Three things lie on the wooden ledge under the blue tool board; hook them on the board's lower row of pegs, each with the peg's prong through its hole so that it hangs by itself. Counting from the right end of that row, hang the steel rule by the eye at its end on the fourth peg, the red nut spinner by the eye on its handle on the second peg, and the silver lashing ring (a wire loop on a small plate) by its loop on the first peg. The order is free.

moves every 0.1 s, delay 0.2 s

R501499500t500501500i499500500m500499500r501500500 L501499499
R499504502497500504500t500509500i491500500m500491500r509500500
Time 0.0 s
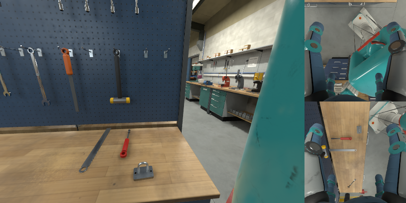C516 R515442333500600499435500424126t500427623i572500623m500572623r428500623e579416313 L469430268501600500565499576126t500573623i573500623m500427623r427500623e454401201

R497512506494500510500t500512500i488500500m500488500r512500500
R496521511490499516500t500511500i489500500m500489500r511500500
R495527515486499521500t500508499i490500499m500490499r510500499 L501499501
R492533516483500526500t500506500i490500500m500490500r510500500
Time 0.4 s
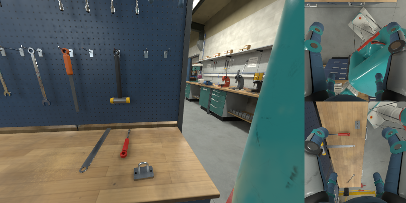C516 R515445334494600495435492424117t500435624i565500624m500565624r435500624e582419315 L469430268501600500565499576126t500573623i573500623m500427623r427500623e455401201

R489537516482501529500t500505500i489500500m500489500r511500500
R486541515482503530500t500506500i488500500m500488500r512500500
R484543513482505530500t500507500i489500500m500489500r511500500
R481545512483509530500t500508500i489500500m500489500r511500500
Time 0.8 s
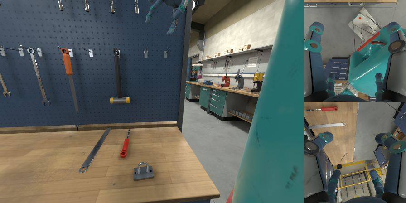C516 R509461340454583470448447433093t500445623i551500623m500551623r449500623e594437327 L469430268501600500565499576126t500573623i573500623m500427623r427500623e454401201

R477547511484513529500t500508500i489500500m500489500r511500500e523555504
R474551510486519526500t500508500i495500500m500495500r505500500e519548499
R473555509487524522500t500508500i495500500m500495500r505500500
R474558507488528518500t500507500i499500500m500499500r501500500
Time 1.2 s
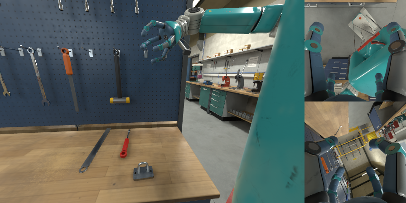C516 R500478344423551462468417454074t500453623i540500623m500540623r460500623e605462332 L469430268501600500565499576126t500573623i573500623m500427623r427500623e454401201

R475559507488531514500t500509498i483500496m500483496r517500496
R477555507488533509500t500503500i498500500m500498500r502500500
R480550507488533504500t500508498i489500497m500489497r511500497
R480548507487531500500t500501501i506500501m500506501r494500501e475525515
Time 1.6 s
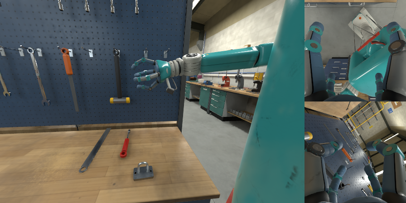C516 R487505349402519497482403485054t500463623i531500622m500531622r469500622e609482331 L469430268501600500565500576126t500573623i573500623m500427623r427500623e454401201

R474549504483529496500e463540517
R466552499480525492500e450545518
R459552497480519487500
R455549496480514482500
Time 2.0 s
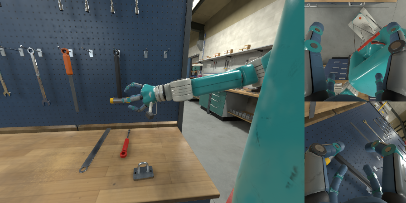C516 R478524352408522531481403512052t500466623i531500622m500532622r468500622e598496337 L469430268501600500565499576126t500573623i573500623m500427623r427500623e454401201

R452545494481511478500
R453540490482508474500
R456535484482504471500
R463527480482501470500
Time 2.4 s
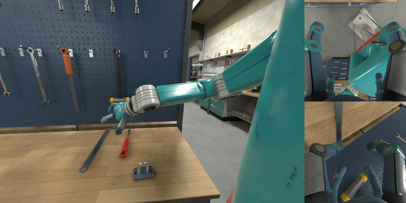C516 R457550349429559539461421548056t500465623i535500623m500535623r465500623e569509344 L469430268501600500565500576126t500573623i573500623m500427623r427500623e454401201

R471519477484499471500
R479512477486498474500
R486508478487497477500
R491504482488497480500
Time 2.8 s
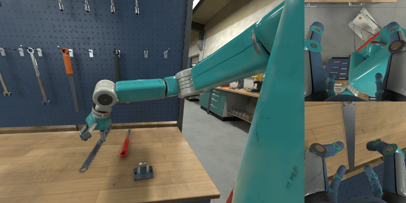C516 R443562340463590521434458563056t500465623i535500623m500535623r465500623e537508343 L469430268501600500565500576126t500573623i573500623m500427623r427500623e455401201

R495501489490498483500
R498499494492498485500
R500498497494498488500
R500498498496499492500
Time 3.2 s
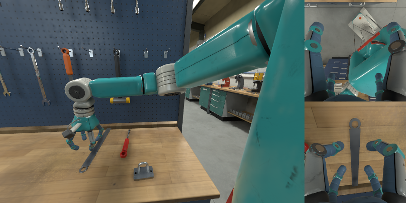C516 R440564333490599505424490564056t500465623i535500623m500535623r465500623e518504337 L469430268501600500565500576126t500573623i573500623m500427623r427500623e455401201

hold
hold
hold
hold
